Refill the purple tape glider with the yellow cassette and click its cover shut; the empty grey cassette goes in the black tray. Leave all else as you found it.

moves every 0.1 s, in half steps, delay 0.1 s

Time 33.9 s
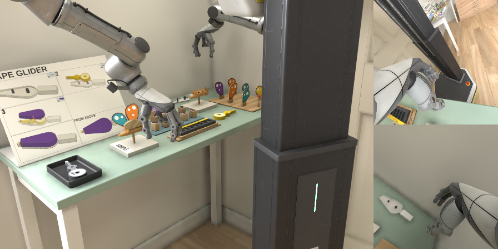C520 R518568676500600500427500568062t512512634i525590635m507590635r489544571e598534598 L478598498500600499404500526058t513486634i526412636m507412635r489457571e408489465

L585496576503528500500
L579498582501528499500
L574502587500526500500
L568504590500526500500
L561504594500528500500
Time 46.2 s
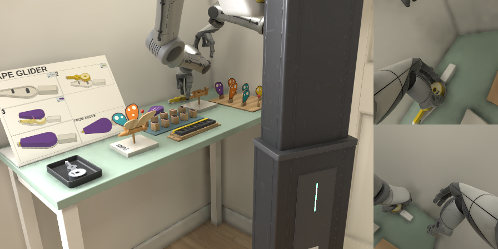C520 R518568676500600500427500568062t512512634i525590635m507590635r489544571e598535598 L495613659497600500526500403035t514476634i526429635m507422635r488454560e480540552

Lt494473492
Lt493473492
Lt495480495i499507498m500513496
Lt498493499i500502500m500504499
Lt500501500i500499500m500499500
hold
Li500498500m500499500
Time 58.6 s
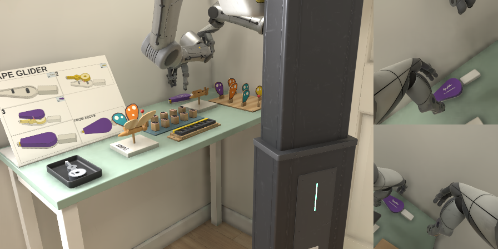C520 R518569676500600500427500568062t512512634i525590635m507590635r489544571e598535598 L488597652500600502565501424071t511493634i526405635m507406635r489457571e476543546

L498448472e479498493
L497472483
hold
hold
L501498499
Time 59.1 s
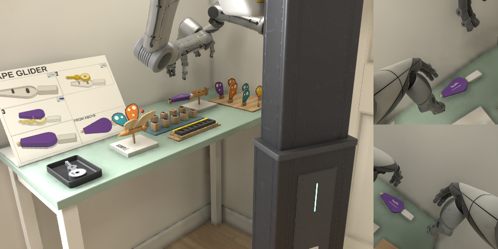C520 R518569676500600500427500568062t512512634i525590635m507590635r489544571e598534598 L487586646500600502565501424071t511493634i526406635m507406635r489457571e471544543

hold
hold
hold
hold
hold
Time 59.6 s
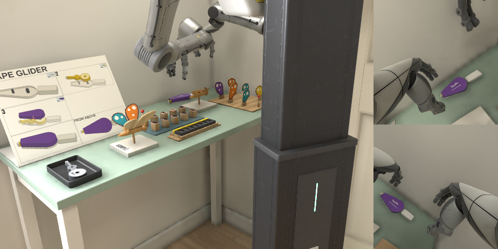C520 R518568676500600500427500568062t512512634i525590635m507590635r489544571e598535598 L487586646500600501565501424071t511493634i526406635m507406635r489457571e471544543

hold
hold
hold
hold
hold
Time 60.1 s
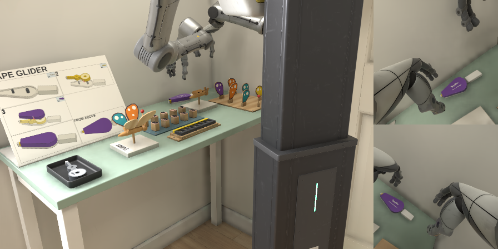C520 R518569676500600500427500568062t512512634i525590635m507590635r489544571e598535598 L487586646500600501565501424071t511493634i526406635m507406635r489457571e471544543

done
